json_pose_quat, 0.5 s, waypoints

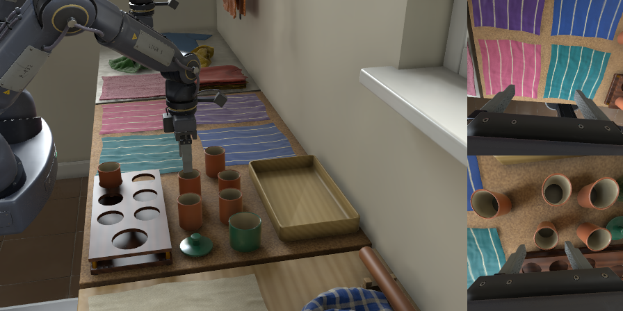R 493 -117 109, 0 0 -100, 0 -100 0, 72. L 435 286 243, 0 0 -100, 0 -100 0, 110. Base. Camera 399 -1222 676, 17 88 -45, 98 -19 -1
{"right": {"position": [0.493, -0.117, 0.109], "rotation": [0.001, 1.000, 0.000, 0.000], "gripper": 0.072}, "left": {"position": [0.435, 0.286, 0.243], "rotation": [0.000, 1.000, 0.000, -0.001], "gripper": 0.110}, "base": [0.000, 0.000, 0.000]}

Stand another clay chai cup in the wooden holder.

{"right": {"position": [0.500, -0.118, 0.049], "rotation": [0.001, 1.000, 0.000, 0.001], "gripper": 0.075}}
